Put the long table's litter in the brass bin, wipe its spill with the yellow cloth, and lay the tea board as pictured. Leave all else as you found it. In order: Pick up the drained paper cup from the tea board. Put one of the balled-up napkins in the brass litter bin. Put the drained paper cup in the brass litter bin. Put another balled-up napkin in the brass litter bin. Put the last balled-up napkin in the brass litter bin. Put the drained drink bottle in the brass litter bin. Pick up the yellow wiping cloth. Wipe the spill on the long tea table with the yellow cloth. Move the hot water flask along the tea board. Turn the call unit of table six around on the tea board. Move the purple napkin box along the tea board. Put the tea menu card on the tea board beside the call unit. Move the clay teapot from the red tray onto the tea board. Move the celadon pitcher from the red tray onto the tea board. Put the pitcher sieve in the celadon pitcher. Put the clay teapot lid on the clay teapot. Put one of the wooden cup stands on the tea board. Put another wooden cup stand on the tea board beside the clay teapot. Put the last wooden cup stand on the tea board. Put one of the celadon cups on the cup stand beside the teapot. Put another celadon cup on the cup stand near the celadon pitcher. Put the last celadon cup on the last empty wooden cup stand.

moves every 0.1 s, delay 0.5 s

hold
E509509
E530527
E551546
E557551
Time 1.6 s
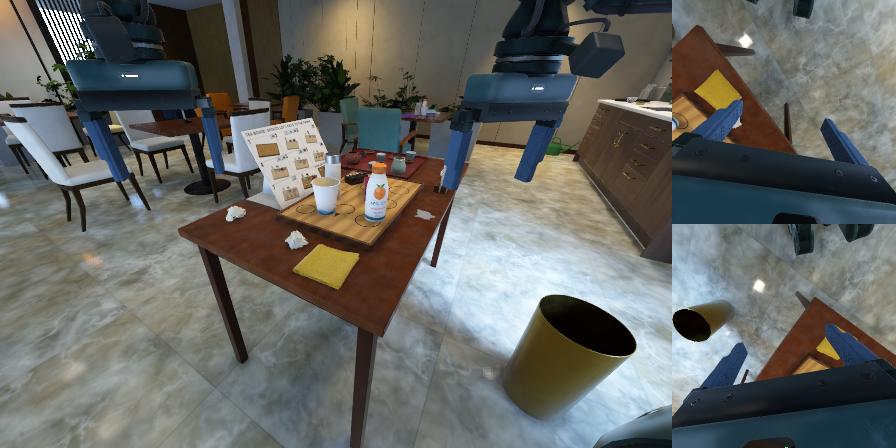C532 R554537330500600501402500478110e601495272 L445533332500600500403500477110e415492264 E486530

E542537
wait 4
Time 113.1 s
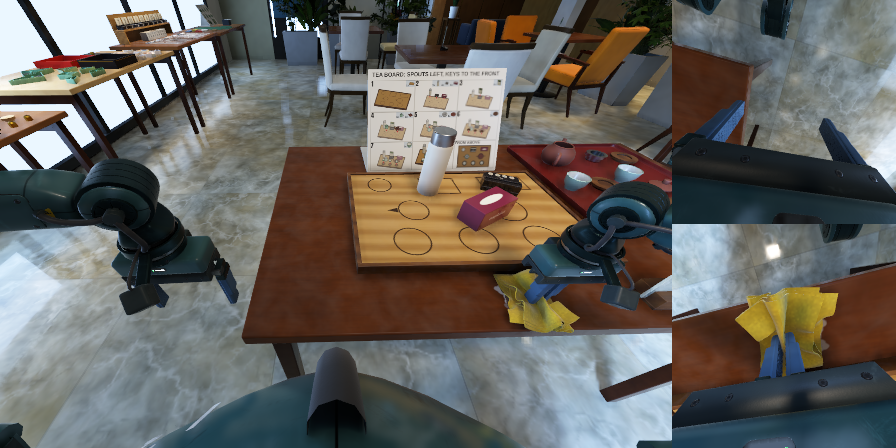C545 R597610307500600501400500500006e633542242 L443598303500600500400500496105e376530272 E500543

R470503499
R470503499e496494518 Le500501500
R470503498
R470503498
R470503499
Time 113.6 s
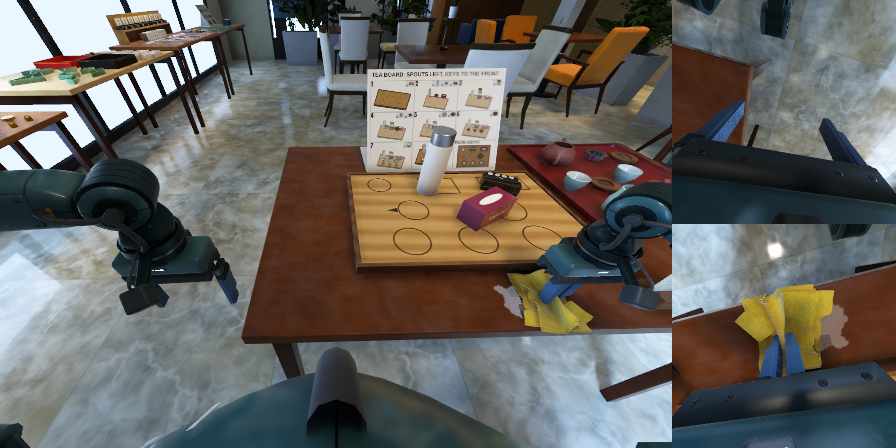C545 R598610307501600501400501500006e633542242 L443598303500600500400500496105e376530272 E500543

R470503499
R474503498
R494503498
R514503498
R526503498
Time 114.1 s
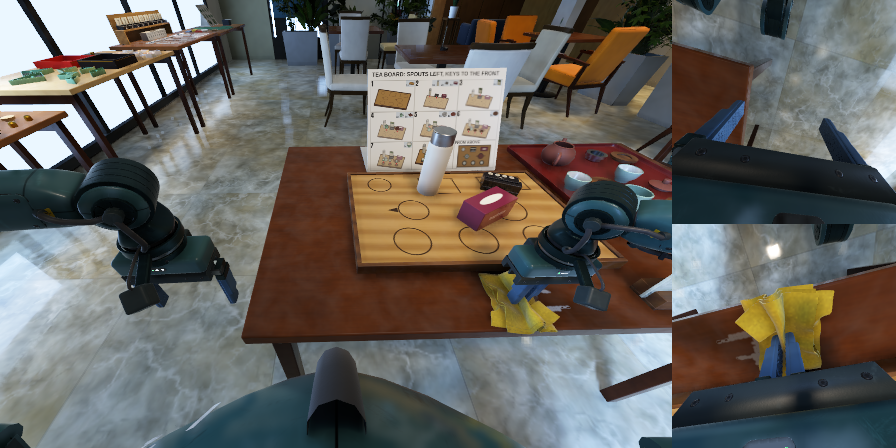C545 R583610307501600501400501500006e631540251 L443598303500600500400500496105e376530272 E500543

R530503498
R530503499
R529503499
R529503499
R530503498
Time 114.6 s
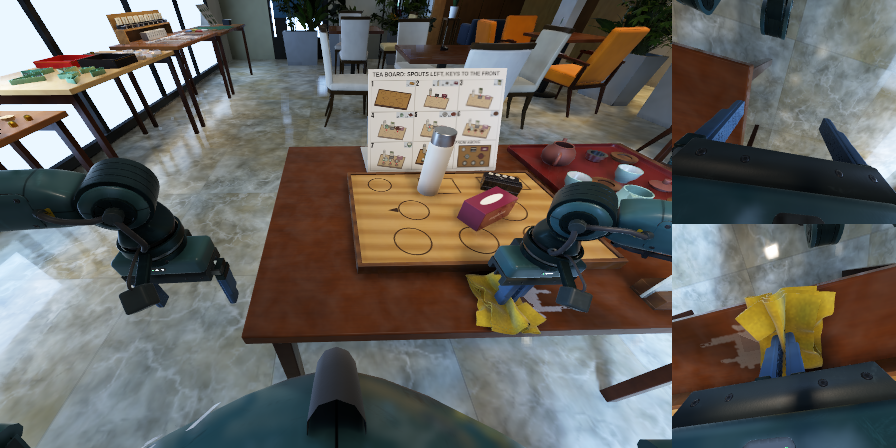C545 R582610307500600501400500500006e631540251 L443598303500600500400500496105e376530272 E500543

R530504498
R526504499
R505503500
R482503501
R468503501
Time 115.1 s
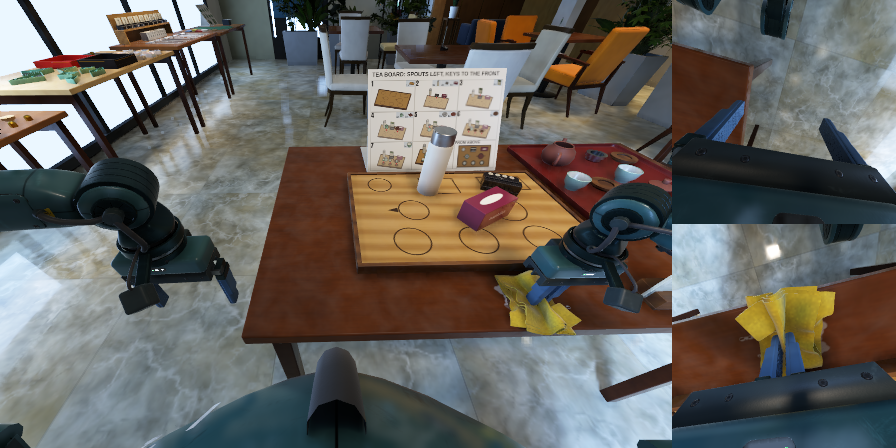C545 R597610306500600501400500500006e633542241 L443598303500600500400500496105e376530272 E500543

R465503501e495494522
R466503501e494492523
R466503502
R465503501
R466502501
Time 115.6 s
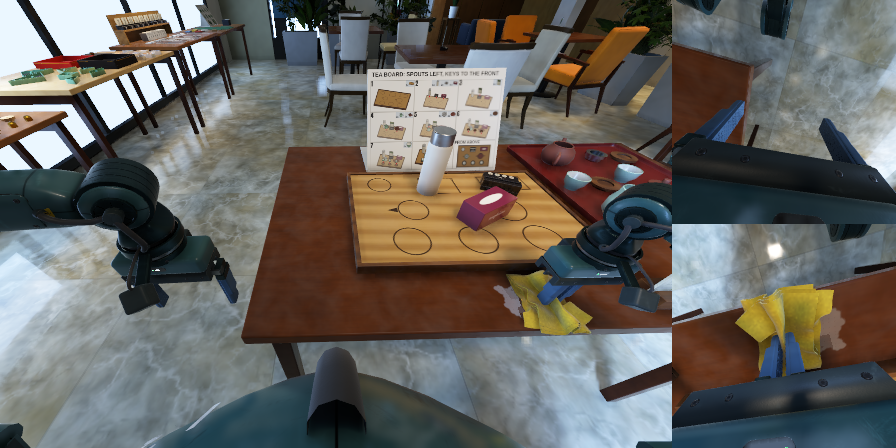C545 R596610307501600501400501500006e633542242 L443598303500600500400500496105e376530272 E500543

R472492499
R479481498
R486473497
R491472497
R495482498
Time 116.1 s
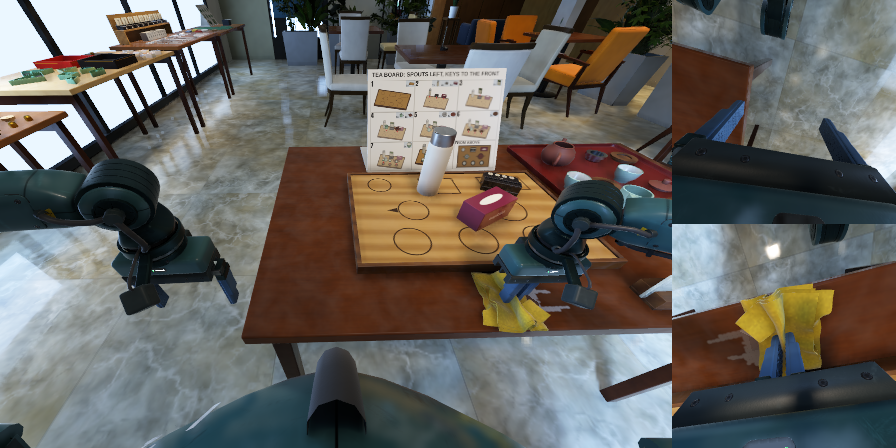C545 R579610308501600501400501500006e630539255 L443598303500600500400500496105e376530272 E500543

hold
R500499500
hold
hold
hold
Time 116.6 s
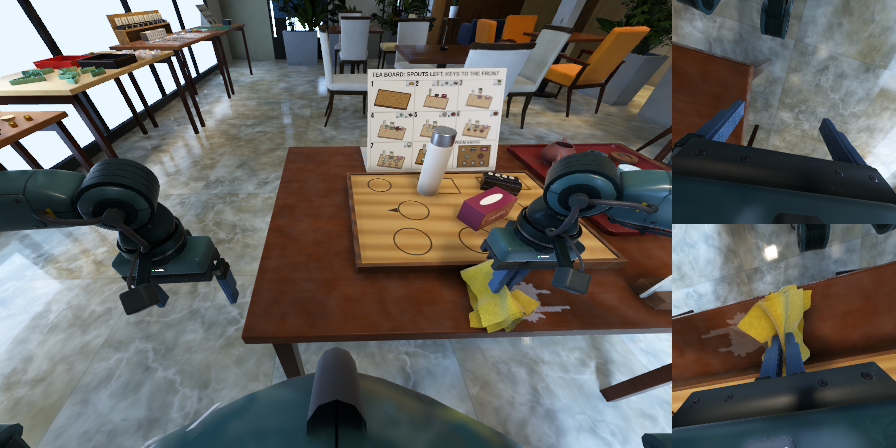C545 R572599307500600501400500500006e629536258 L443598303500600500400500496105e376530272 E500543

hold
hold
hold
hold
hold
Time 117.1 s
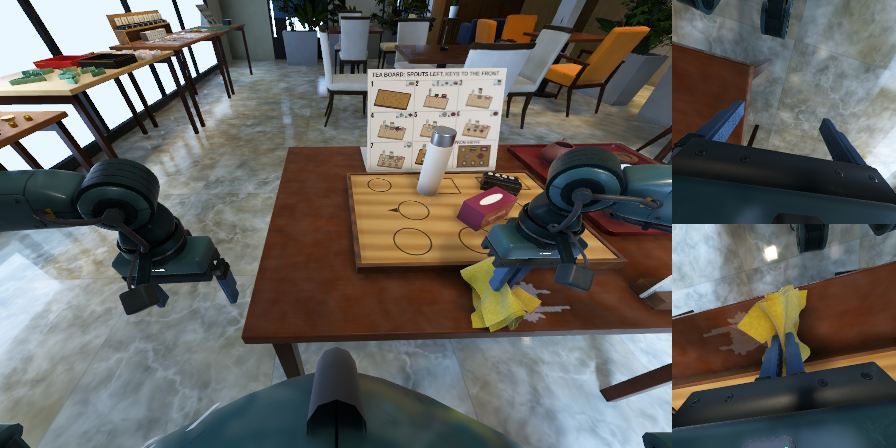C545 R572599307500600500400500500006e628536258 L443598303500600500400500496105e376530272 E500543

R487486499e495491509
R472473498e489482519
R460473497500499500500
R453480496
R450482496500499500500
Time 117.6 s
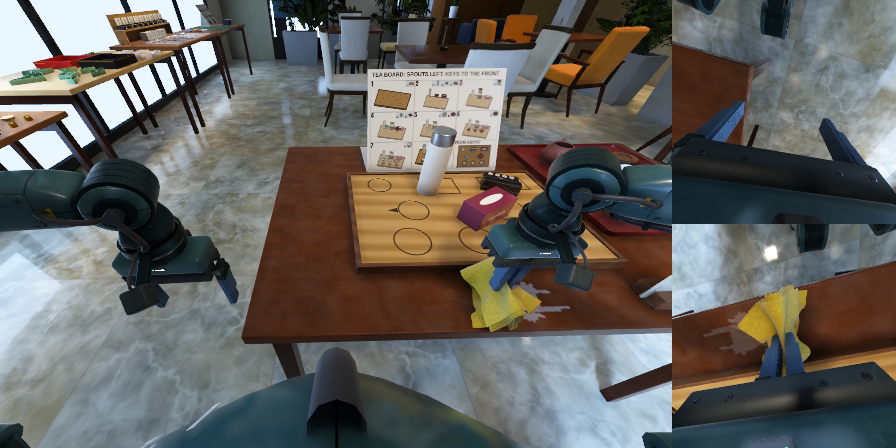C545 R572599307500600500400500500006e628536258 L443598303500600500400500496105e376530272 E500543

R450483496e467478535
R449485498500499500500
R449486502
R449490507
R450495513
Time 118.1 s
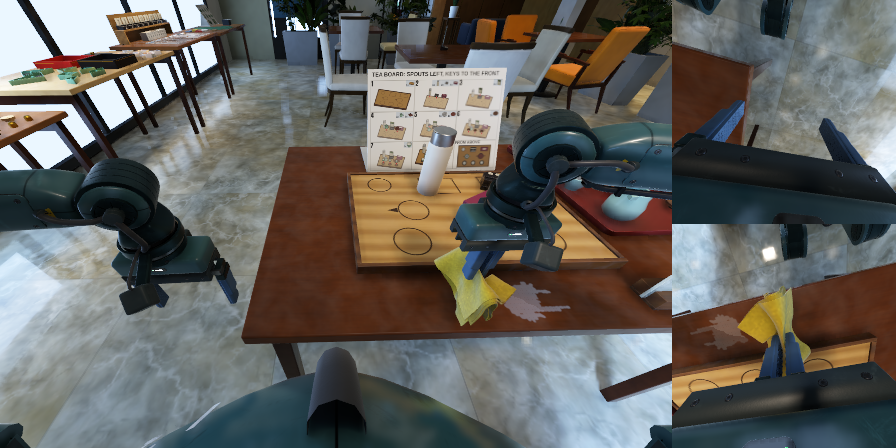C545 R550586306500600500400500499006e618526274 L443598303500600500400500496105e376530272 E500543

R451502520500499501500e452496526
R455507526e454499522
R460511531
R463515535500499500500
R465517537
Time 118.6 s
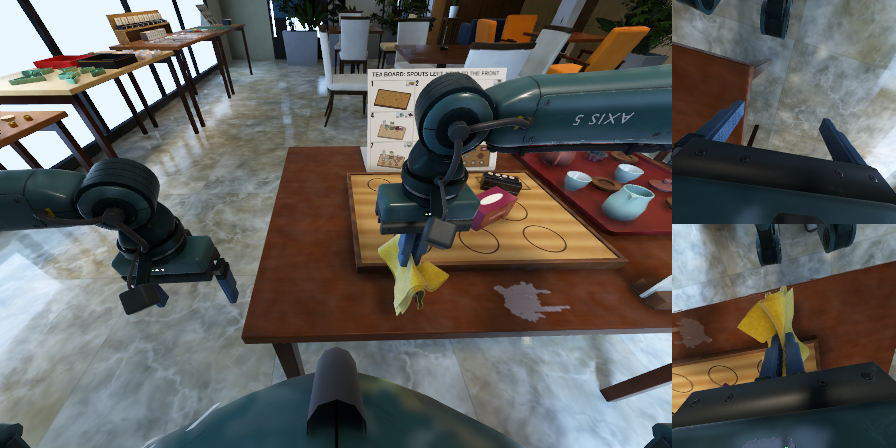C545 R522580309501600500400501498006e595518292 L443598303500600500400500496105e376530272 E500543

R466519538
R469523537501499501500
R472528534
R478537527
R485543520
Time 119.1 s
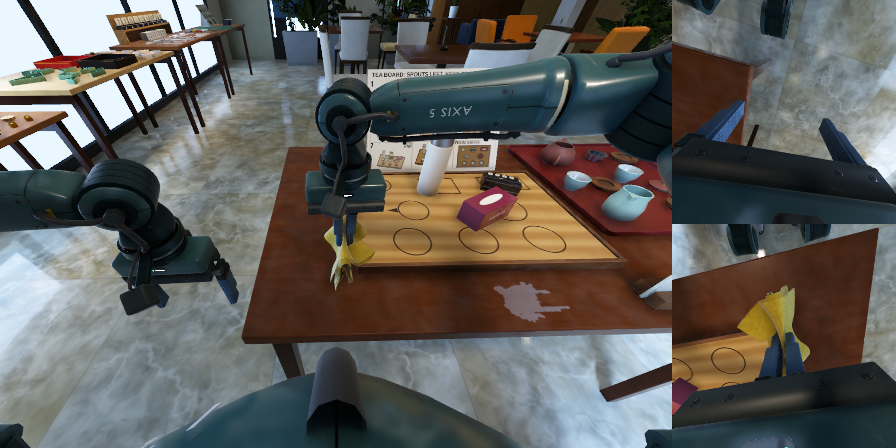C545 R500587326501600499400501497006e571522303 L443598303500600500400500496105e376530272 E500543

R493535512501499500500
R499523505
R502514502
R502509501500500500509
R502509500
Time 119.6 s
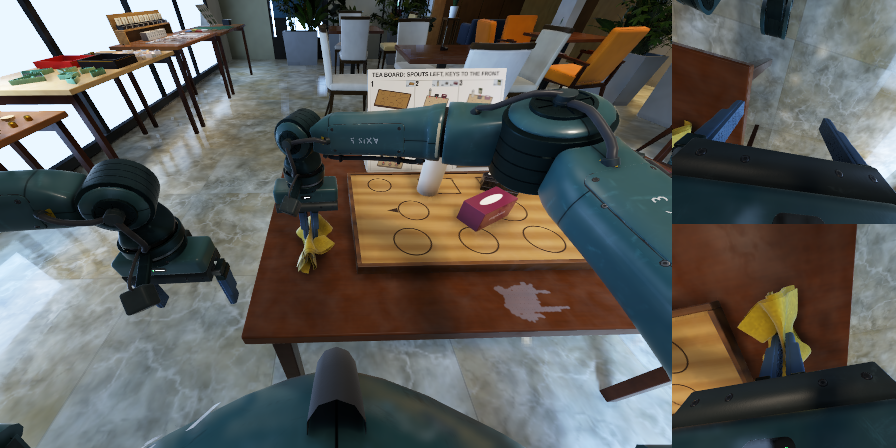C545 R486604341500600499400500496006e552535307 L443598303500600500400500496105e376530272 E500543

R502508499500500500515
hold
R502504499500500500514
R502503498
R501503498500500499515
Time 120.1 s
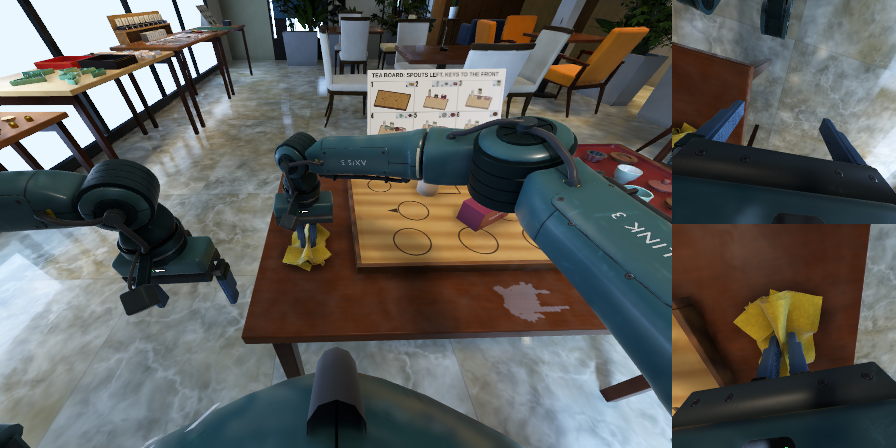C545 R485610343500600500400500495016e550539307 L443599303500600500400500496105e376530272 E500543

R501502498
R501502499500500499515
R502501499
R502501499500500500515
R501500499
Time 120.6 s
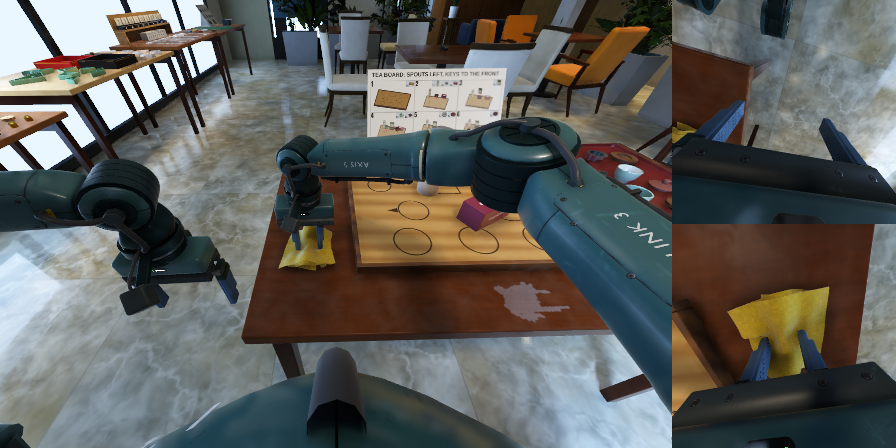C545 R485610342500600500400500495047e551539307 L443598303500600500400500496105e376530272 E500543

R501499499
hold
hold
hold
R501480500 L485488513503498500494
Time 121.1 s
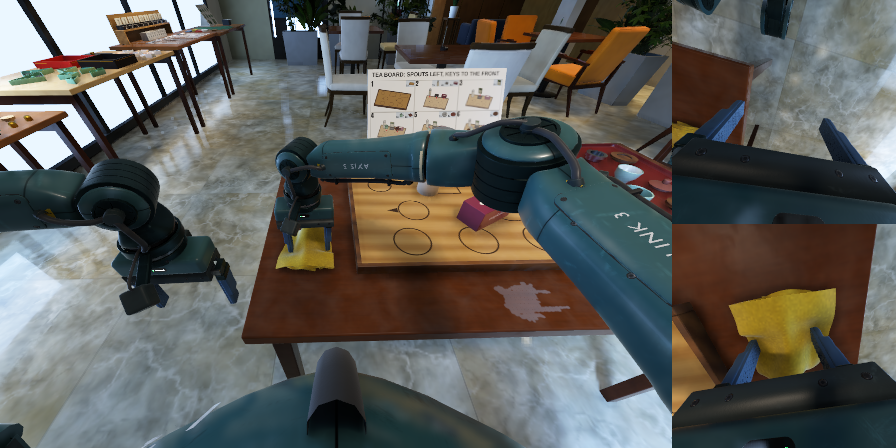C545 R486610341500600500400500495074e551539307 L443598303500600500400500496105e376530272 E500543

R504462500 L471476525506497501488
R517462497e519475498 L465471529507496501500
R532474495 L465473529507496501494
R541483495499500500500 L465472530507496501500
R544489494 L465472530507496502494
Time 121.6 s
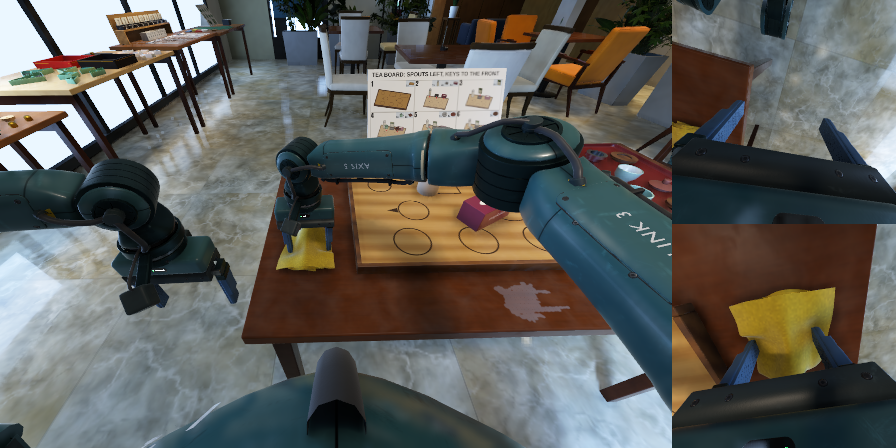C545 R486607341500600500400500495074e552537307 L441597305500600502400500495103e375530270 E500543

R547491493 L465471530507496502500
R547492493 L466472529507496501500
R546492494 L466472529507496501500e500495497
R545492494 L465472530507496502500e501492499
R536494495 L465471530507496503500
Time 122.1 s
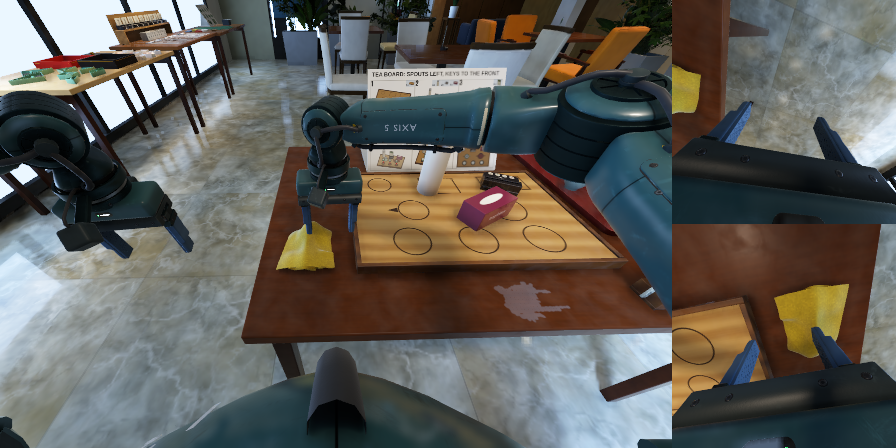C545 R503593338500600500400500495074e570527305 L422581322498599515401500487082e370531260 E500543

R524496497 L467473528507496502497
R515497498 L474479522506497501500
R509498498e505496496 L482486514504498501500
R505499499 L489491509
R502500500 L494495506501499501500
